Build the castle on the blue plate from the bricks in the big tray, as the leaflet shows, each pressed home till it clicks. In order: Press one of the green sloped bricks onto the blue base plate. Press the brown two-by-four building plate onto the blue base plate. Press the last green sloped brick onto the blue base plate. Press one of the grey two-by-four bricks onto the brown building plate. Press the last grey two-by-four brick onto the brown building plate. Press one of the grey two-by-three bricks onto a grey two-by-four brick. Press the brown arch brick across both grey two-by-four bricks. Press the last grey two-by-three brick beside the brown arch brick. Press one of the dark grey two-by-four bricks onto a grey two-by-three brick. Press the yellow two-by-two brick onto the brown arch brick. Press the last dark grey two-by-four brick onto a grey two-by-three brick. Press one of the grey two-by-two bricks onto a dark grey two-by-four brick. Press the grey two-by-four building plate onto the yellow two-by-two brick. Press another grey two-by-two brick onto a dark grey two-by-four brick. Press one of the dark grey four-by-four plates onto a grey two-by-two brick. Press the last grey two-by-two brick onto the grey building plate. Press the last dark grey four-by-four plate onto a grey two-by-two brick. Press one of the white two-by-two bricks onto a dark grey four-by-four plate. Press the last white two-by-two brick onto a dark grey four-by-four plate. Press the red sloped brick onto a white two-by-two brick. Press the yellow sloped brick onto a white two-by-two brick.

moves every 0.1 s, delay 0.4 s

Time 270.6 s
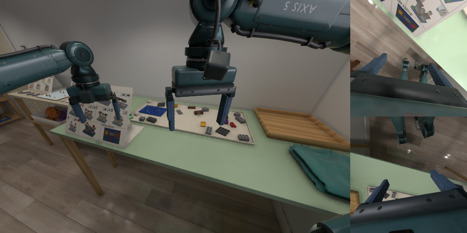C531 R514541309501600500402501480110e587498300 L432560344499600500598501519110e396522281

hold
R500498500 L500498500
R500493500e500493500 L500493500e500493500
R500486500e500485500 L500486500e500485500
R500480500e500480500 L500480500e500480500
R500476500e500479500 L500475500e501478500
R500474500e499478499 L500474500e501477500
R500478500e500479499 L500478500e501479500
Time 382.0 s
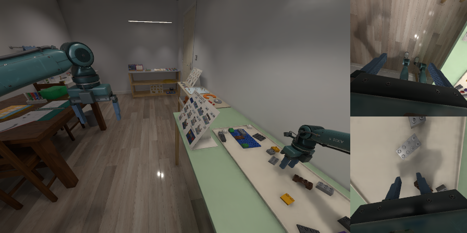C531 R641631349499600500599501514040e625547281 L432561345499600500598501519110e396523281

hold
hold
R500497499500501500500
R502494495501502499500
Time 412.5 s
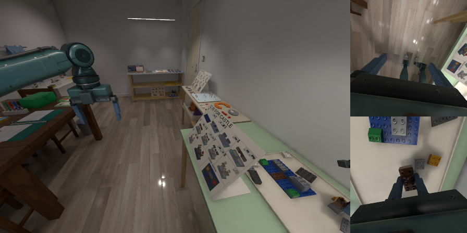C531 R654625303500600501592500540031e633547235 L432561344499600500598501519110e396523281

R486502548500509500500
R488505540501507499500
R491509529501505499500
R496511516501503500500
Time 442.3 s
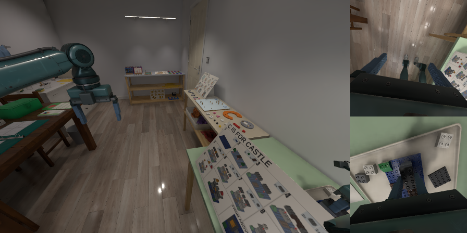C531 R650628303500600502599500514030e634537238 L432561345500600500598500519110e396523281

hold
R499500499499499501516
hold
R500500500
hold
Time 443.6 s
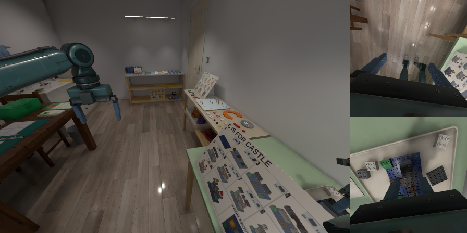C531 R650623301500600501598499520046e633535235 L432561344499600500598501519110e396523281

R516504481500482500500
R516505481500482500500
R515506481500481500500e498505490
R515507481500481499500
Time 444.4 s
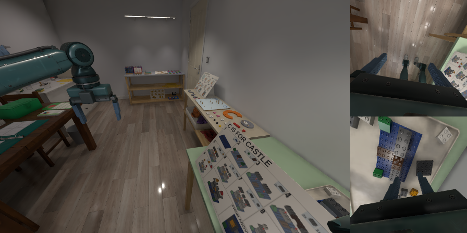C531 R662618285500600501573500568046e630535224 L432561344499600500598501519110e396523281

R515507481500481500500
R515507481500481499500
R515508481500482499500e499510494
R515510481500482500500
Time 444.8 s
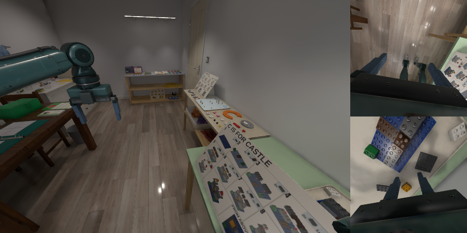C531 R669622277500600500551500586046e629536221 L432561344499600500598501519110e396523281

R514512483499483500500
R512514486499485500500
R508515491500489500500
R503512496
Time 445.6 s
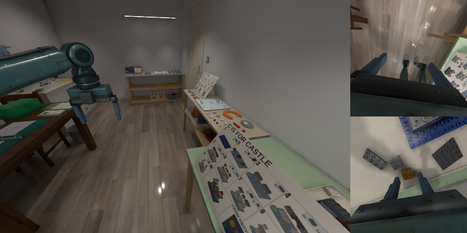C531 R682632262500600501501499600046e629544219 L432561344499600500598501519110e396523281

hold
R500500500
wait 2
R501507499
R503514498499500499500
R502515499
R501512500
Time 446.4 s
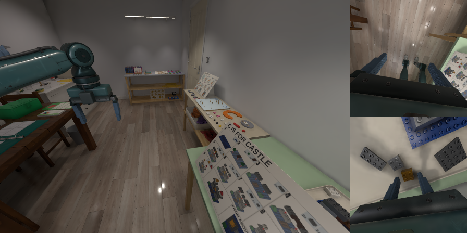C531 R682633262500600501501499600046e629544220 L432561344499600500598501519110e396523281

R500508500
R500504500
R500502499
hold
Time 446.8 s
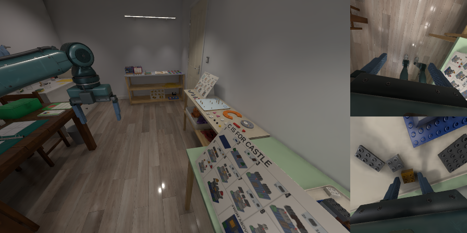C531 R682638262501600500501500600046e630546221 L432561344499600500598501519110e396523281

hold
hold
R500500500500500500460
R500500500500500500460
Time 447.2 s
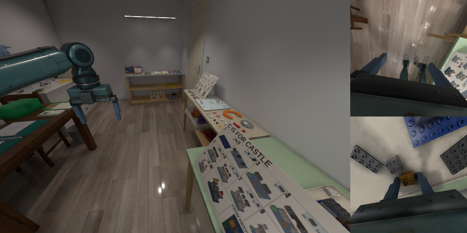C531 R682640262501600500501500600046e630547222 L432561344499600500598501519110e396523281

R500500500500500500460
R500500500500500500467
hold
hold
R500496500
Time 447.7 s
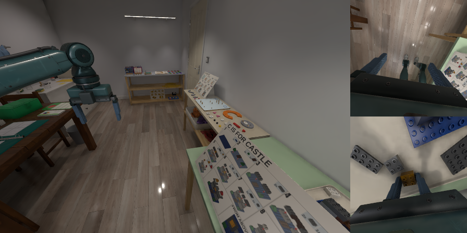C531 R682640261501600500501500600031e630547222 L432561344499600500598501519110e396523281

R500489500
R498482501500504500500
R496474504500509500500e496489490
R493472506500512501500e496488491
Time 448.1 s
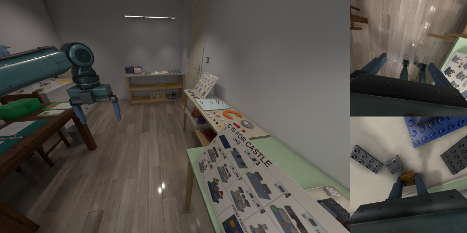C531 R682640262501600500501500600030e630547222 L432561344499600500598501519110e396523281

R490476508500515501500
R488482511500517500500
R487487511501517500500
R486492511501517500500
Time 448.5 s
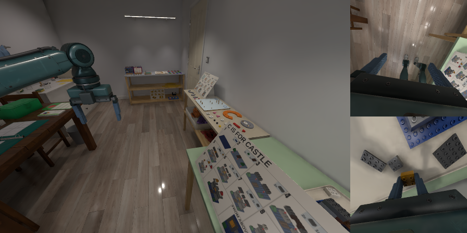C531 R681629263501600500513500599030e629542219 L432561344499600500598501519110e396523281

R486494512500517500500
R486496512500517501500
R486498512501517501500
R486498512501517500500e501498502
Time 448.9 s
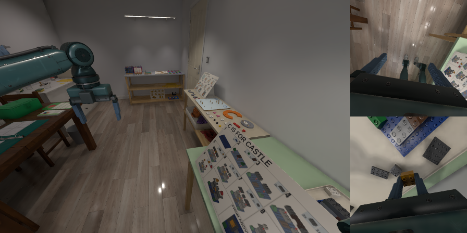C531 R676623267501600500535500594030e628537217 L432561344499600500598501519110e396523281

R486498512500517500500e500498501
R486499512500517500500e501496504
R486499512500517500500e501497504
R486499512500517500500
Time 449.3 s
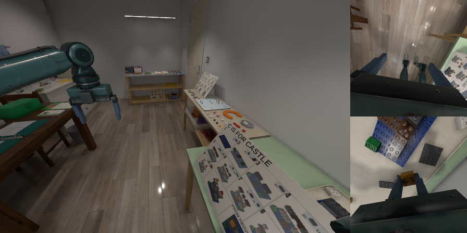C531 R669621272500600500559500581030e628534218 L432561344499600500598501519110e396523281

R486499511500517500500
R486499511501517500500
R487500512501517500500
R487500512500517501500
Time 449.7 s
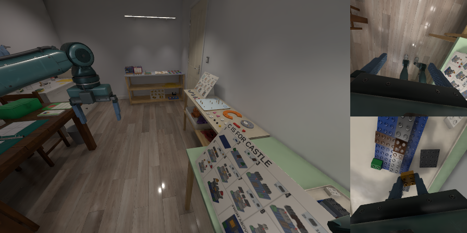C531 R663621277501600500578500563030e628533219 L432561344499600500598501519110e396523281

R486501512500517501500
R487505511500516500500e502502505
R488508510500515500500
R492510507500511500500
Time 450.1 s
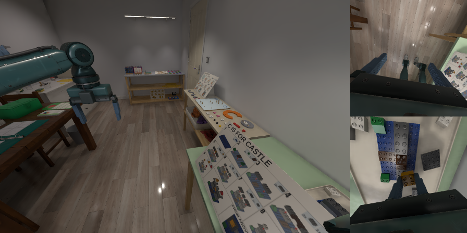C531 R657620283501600500592499540030e629531221 L432561344499600500598501519110e396523281

R497510503
R499507500
R500504499
hold
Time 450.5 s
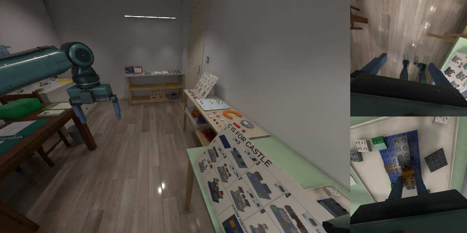C531 R651623287500600500598500517030e630531225 L432561344499600500598501519110e396523281

hold
hold
hold
R500500501500501500500
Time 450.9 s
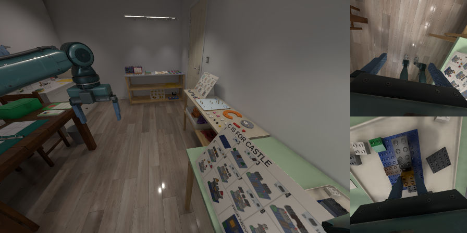C531 R651626287500600500599500515030e630532226 L432561344499600500598501519110e396523281

hold
R500500500
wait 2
R499502504
R499504508499500501500
R500504507
R500503503
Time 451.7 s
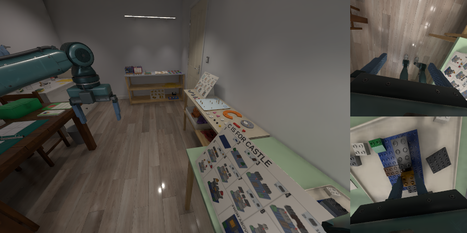C531 R651626287500600500599500515030e630532226 L432561344499600500598501519110e396523281

R500503501
R500503500
hold
hold
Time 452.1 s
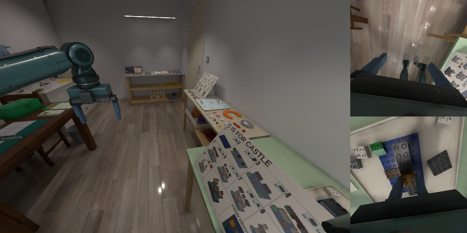C531 R651627290499600499599501515030e631533229 L432561344499600500598501519110e396523281

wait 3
R500504500
R500507500
R500509500
R500510500
hold
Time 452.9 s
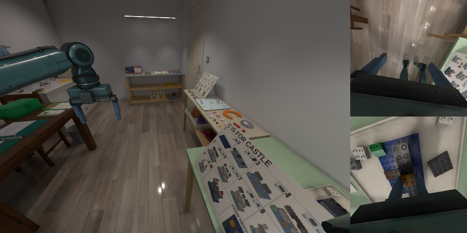C531 R651628290499600499599501515030e631533230 L432561344499600500598501519110e396523281

R500508500
R500505500
R500501500
hold
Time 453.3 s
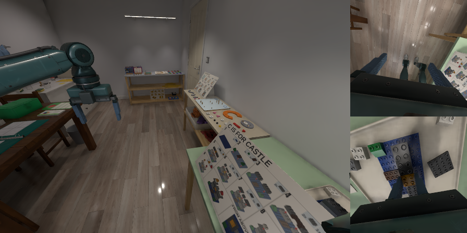C531 R651629290500600499599501514030e632534231 L432561345500600500598500519110e396523281

R500500500
hold
hold
R500500500500500500516
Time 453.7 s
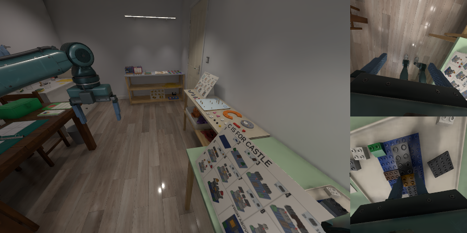C531 R651629290499600499599501514030e632533230 L432561344499600500598501519110e396523281

hold
hold
hold
hold
hold
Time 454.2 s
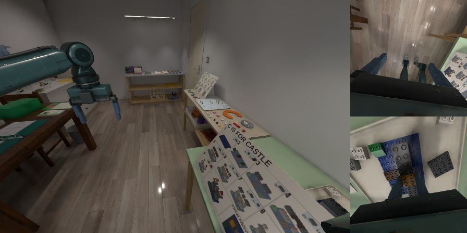C531 R651629290500600499599501514041e632533230 L432561344499600500598501519110e396523281

R500497500
R500492500
R500485500e498499492
R500479500
R500481500
R500491500
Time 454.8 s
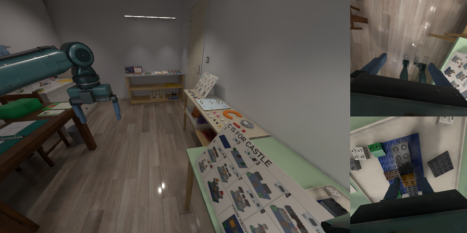C531 R651628290499600499599501515046e631533230 L432561344499600500598501519110e396523281

hold
hold
hold
B497500500
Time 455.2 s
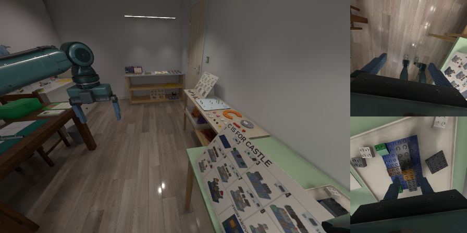C531 R651621290500600499599500515046e630532227 L432561344499600500598501519110e396523281

B490500500
R500500499 B479500501
B469499501
B459499501
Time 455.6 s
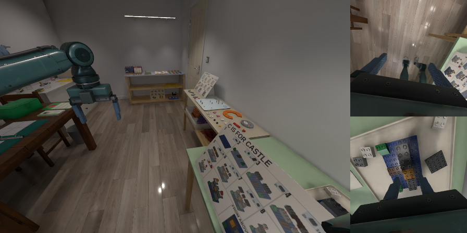C531 R651620290500600499599501515046e630532227 L432561344499600500598501519110e396523281

B451499502
B445499502
B440499502
B436499502
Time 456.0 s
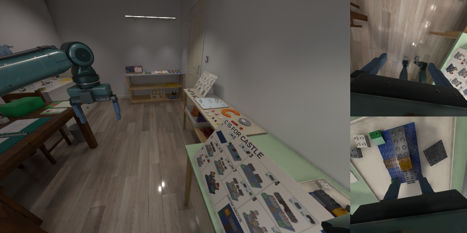C531 R651620290500600499599501514046e630531229 L432561344500600499598501519110e396523283

B436499502
B436499502
B438499502
B442499502
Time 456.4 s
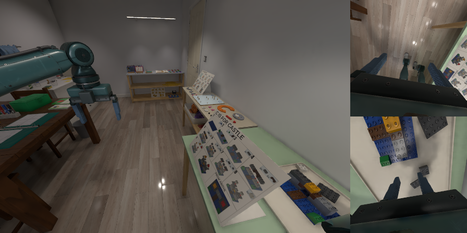C531 R651620290500600499599501515046e630531230 L432561344499600499598501519110e395523284

B447499502
B455499502
B463499501
B472500501
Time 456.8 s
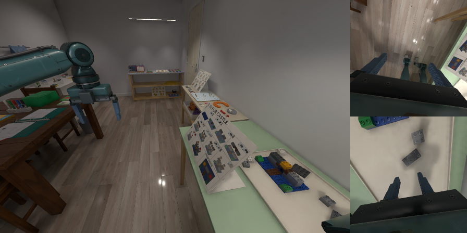C531 R651620290500600499599501515046e630532230 L432561344499600500598501519110e395523284

B482500500
B493500500
hold
hold
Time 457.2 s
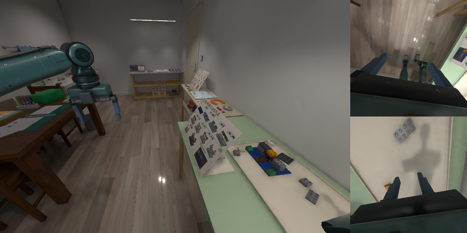C531 R651620290499600499599501515046e630532228 L432561345499600500598501519110e396523283

hold
hold
hold
hold
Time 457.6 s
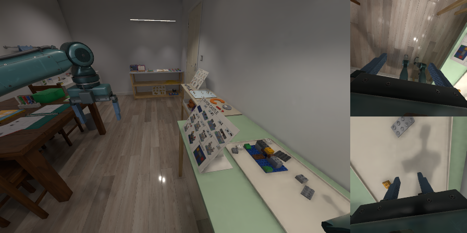C531 R651620290500600499599501515046e630531226 L432561344499600500598501519110e396523281

R501497498
R502495494501499500500
R506495483
R511497470501498500500
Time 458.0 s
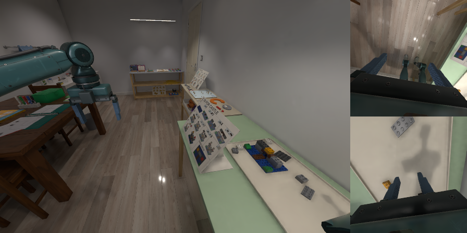C531 R651620290500600499599501515046e630531227 L432561344499600500598501519110e396523281

R514502460500497500500e489496472
R516508454500497500500
R516512453500496500500
R516513452500496500500
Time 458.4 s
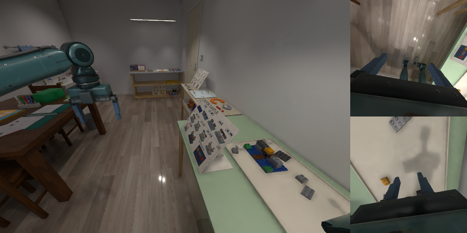C531 R653618285500600500599500516046e629530223 L432561344499600500598501519110e396523281

R516514454500497500500e490506479
R515516458499497499500e492509483
R511517469e496511490
R507516482500499500500e499509496
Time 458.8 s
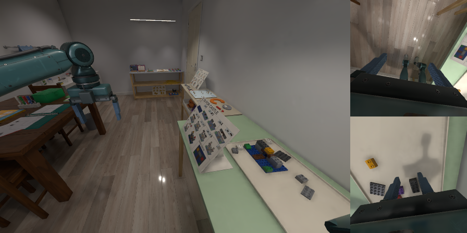C531 R660622265500600500598500521046e624529212 L432561344499600500598501519110e396523281

R503513491500499500500e501506500
R501509497e502504502
R500505501e501503501
hold
